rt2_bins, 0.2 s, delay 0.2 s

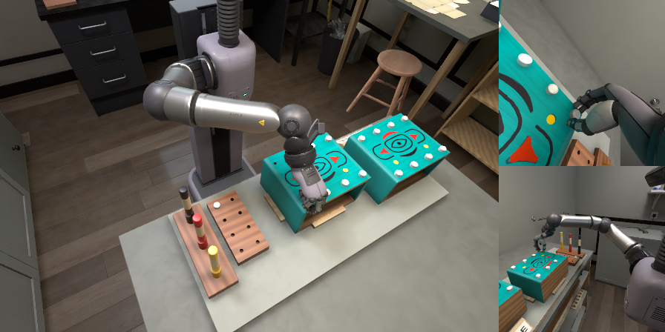R 607 -80 157, -1 0 -100, 100 0 -1, 19, tips 12 22 105, 21 53 106, 5 55 106, -9 35 48. Base. Camera 800 -374 708, -50 33 -80, 49 87 4

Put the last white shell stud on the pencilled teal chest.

0 127 127 139 128 128 128 193 128 127 128 127 129 128 128 129 127 129 127 130 128 128 128
